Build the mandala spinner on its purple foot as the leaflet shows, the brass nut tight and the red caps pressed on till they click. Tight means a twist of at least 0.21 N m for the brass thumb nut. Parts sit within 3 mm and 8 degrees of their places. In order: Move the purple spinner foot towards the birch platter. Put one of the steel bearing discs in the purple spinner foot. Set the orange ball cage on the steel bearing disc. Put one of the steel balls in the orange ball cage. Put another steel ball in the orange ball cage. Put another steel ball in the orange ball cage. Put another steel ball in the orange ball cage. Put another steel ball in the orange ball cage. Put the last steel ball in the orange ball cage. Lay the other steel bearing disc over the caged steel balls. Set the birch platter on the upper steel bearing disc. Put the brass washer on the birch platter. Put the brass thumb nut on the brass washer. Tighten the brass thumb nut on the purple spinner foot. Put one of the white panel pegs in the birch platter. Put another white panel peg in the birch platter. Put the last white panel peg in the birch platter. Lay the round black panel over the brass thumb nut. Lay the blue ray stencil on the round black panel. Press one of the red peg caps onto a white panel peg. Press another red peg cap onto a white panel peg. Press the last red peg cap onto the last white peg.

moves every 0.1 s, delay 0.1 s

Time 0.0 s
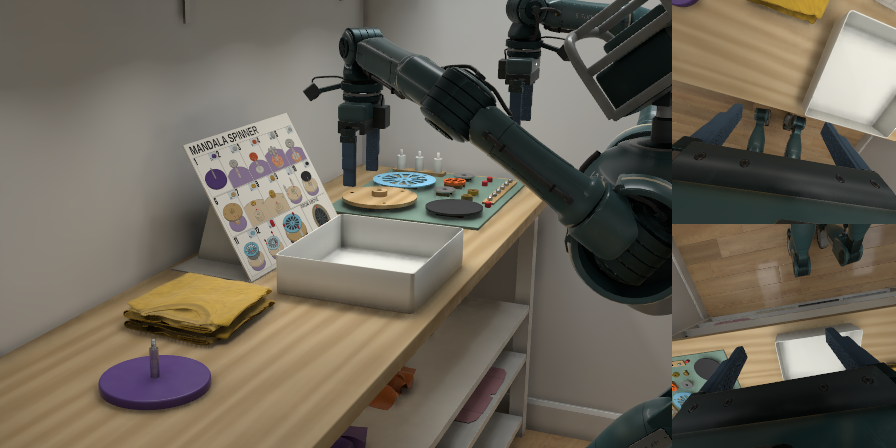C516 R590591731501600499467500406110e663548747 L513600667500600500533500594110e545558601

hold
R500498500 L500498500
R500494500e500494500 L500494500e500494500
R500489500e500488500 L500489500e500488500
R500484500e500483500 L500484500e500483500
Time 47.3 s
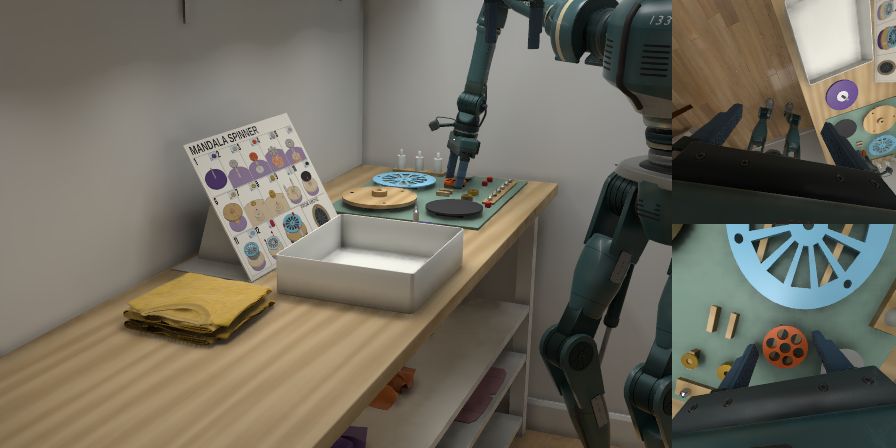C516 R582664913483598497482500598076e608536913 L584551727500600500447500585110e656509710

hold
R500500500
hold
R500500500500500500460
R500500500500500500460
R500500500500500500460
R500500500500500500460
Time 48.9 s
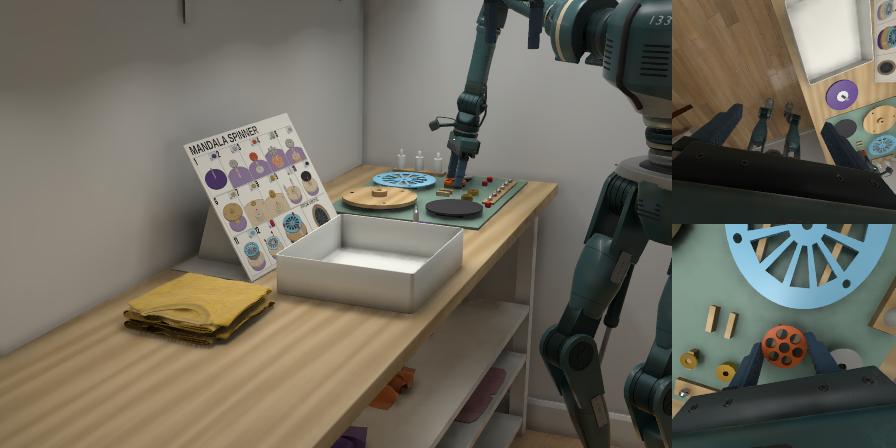C516 R582664913483598497482500598057e607536913 L584551727500600500447500585110e656509710

R499478494500499500500
R495475479500496500500
R491480463500494499500e497482491
R487485452500493500500e498489494
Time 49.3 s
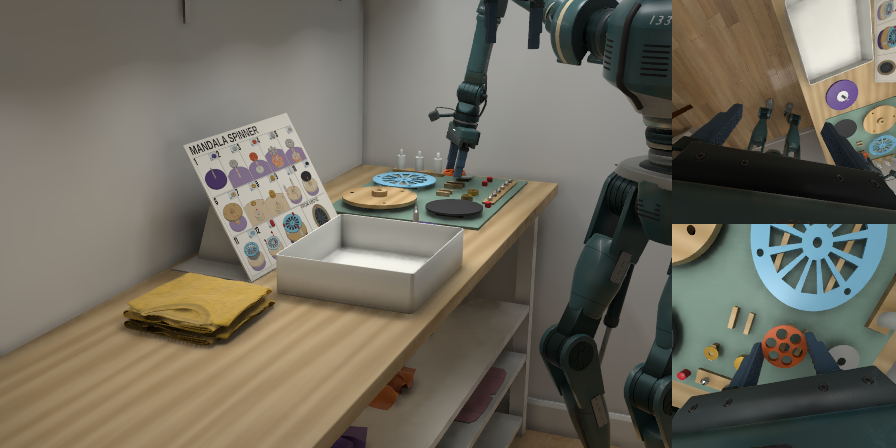C516 R581655907483598497479499598057e607529910 L584551727500600500447500585110e656509710

R487490449500493500500e498498498
R486492447499493500500
R486493446499493500500
R487495446500493500500
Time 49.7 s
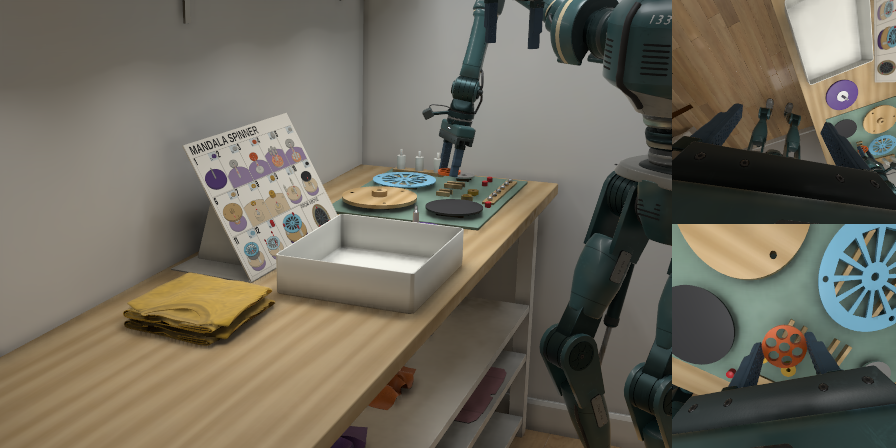C516 R575651886484599495468500595057e606527908 L584551727500600500447500585110e656509710

R486495445500493500500
R486495446499493500500
R486495446499493500500
R486495447500493500500
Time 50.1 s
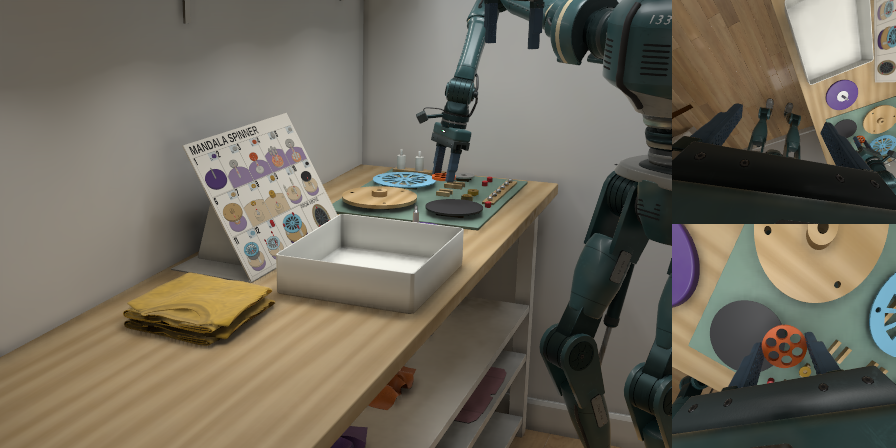C516 R569649862484599493458500591057e603537910 L584551727500600500447500585110e656509710

R486496447500493500500
R487496447500493500500
R487496447500493500500
R486496447500493500500
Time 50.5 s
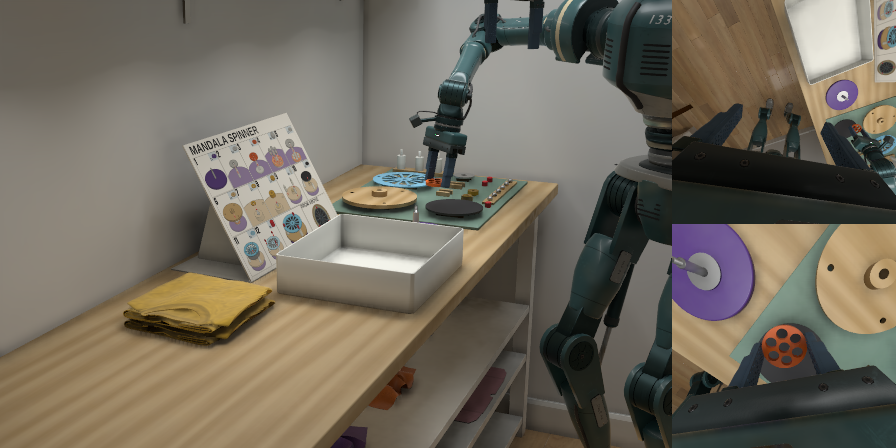C516 R563647839485598491448500586057e600562910 L584551727500600500447500585110e656509710

R486497447500493500500
R487498446500493500500
R488499448500493500500
R490501458500494500500
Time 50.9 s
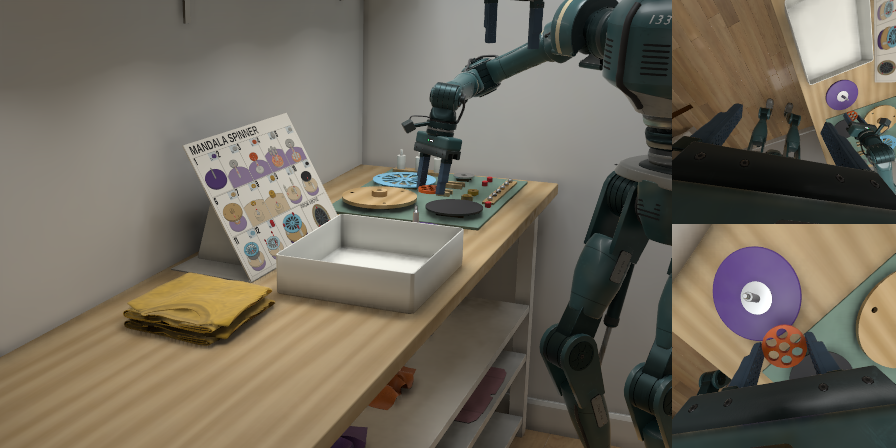C516 R557645817486599490440500580057e593589895 L584551727500600500447500585110e656509710

R493503470500496500500
R497503485
hold
R500501500
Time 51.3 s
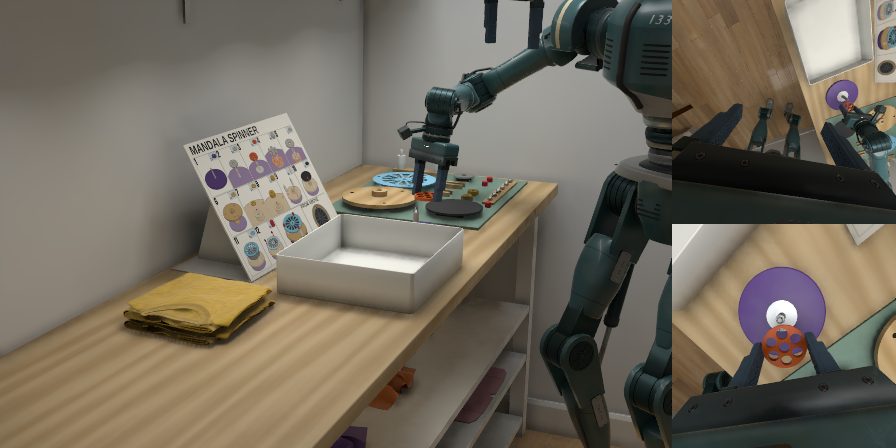C516 R555646806487599489436500577057e589597882 L584551727500600500447500585110e656509710

hold
R499500499
R495500496
R490501492
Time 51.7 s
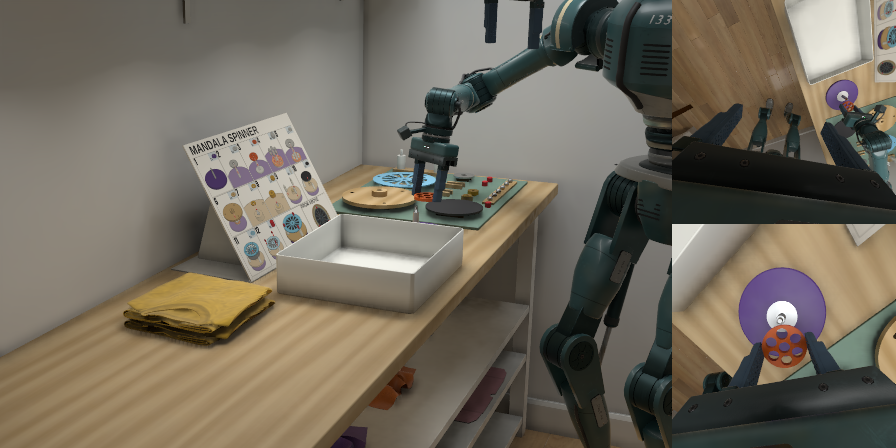C516 R554646806487598489436500577057e589597882 L584551727500600500447500585110e656509710

R487503490
R488504490
R491507493
R494509495
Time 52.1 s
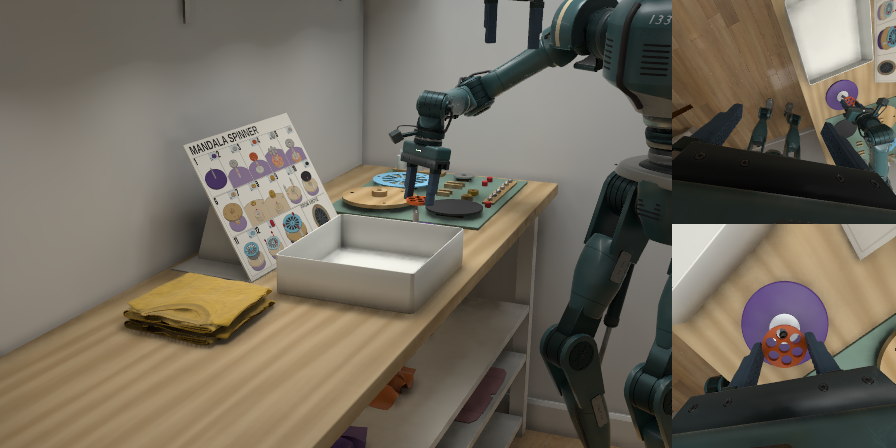C516 R549648802487599489436500577057e587598877 L584551727500600500447500585110e656509710

R497510498
R499510499
R501512500
R501514500
